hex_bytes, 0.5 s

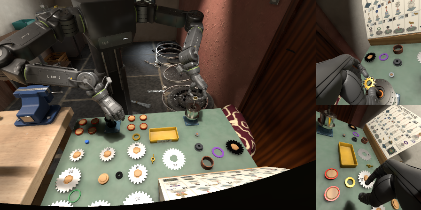R -173 473 450, 8 99 10, 78 -1 -62, 10, tips 13 23 105, 13 55 105, 5 37 62, -9 34 55, -18 33 50. L 180 444 546, -16 97 -20, -79 0 62, 15, tips 14 -20 91, 14 -57 92, 5 -37 57, -8 -35 51, -18 -34 46. Base. Camera 1404, 0 66 75, 100 0 0

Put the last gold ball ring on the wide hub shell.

800800800800800800DE58008008008008008008008008008008008008008008007F080287D800800800DAE800800800800800800800800800800800800800800800800800800
